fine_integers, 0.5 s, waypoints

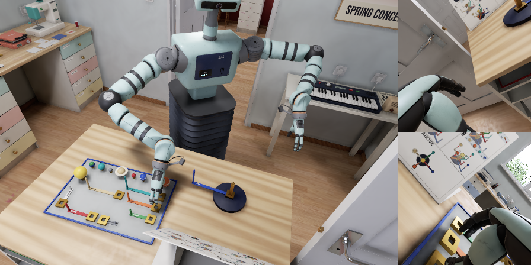R 503 -406 50, 13 -10 -99, 79 -59 16, 43, tips 13 12 104, 20 67 105, 5 67 105. L 472 263 113, 0 0 -100, -96 29 0, 81, tips 13 10 103, 20 -89 104, 5 -90 105. Base. Camera 1042 -514 888, -67 33 -67, 38 92 7
50349,-40633,4986,26787,13350,1047,4295,1281,1158,10411,1988,6679,10486,533,6745,10503,47242,26307,11260,18658,-25263,-35,8060,1268,1042,10328,1989,-8897,10429,539,-8952,10524,0,0,0

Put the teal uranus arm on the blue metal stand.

50282,-40493,2619,26910,13255,1109,4280,1284,1142,10410,1987,6694,10488,528,6679,10499,47245,26319,11258,18661,-25266,-38,8060,1269,1034,10330,1986,-8894,10430,537,-8952,10524,0,0,0
